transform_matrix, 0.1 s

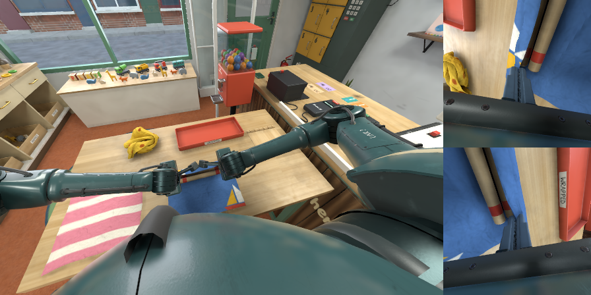R 450 -154 843, 59 -4 -81, 81 -5 59, 2. L 459 41 842, 58 -3 -82, -81 6 -58, 2. Base. Head -20 48. Camera 103 -27 1360, 63 -23 -74, -34 -94 0
right matrix: 0.062 0.806 0.588 0.450 0.998 -0.045 -0.043 -0.154 -0.008 0.590 -0.807 0.843; gripper: 0.002
left matrix: -0.067 -0.814 0.577 0.459 -0.998 0.058 -0.035 0.041 -0.005 -0.579 -0.816 0.842; gripper: 0.002
base: 0.000 0.000 0.000
head: -0.350 0.839

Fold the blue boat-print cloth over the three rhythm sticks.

right matrix: 0.062 0.800 0.596 0.443 0.998 -0.045 -0.043 -0.153 -0.008 0.598 -0.802 0.842; gripper: 0.001
left matrix: -0.067 -0.807 0.587 0.452 -0.998 0.055 -0.039 0.042 -0.001 -0.589 -0.808 0.841; gripper: 0.000
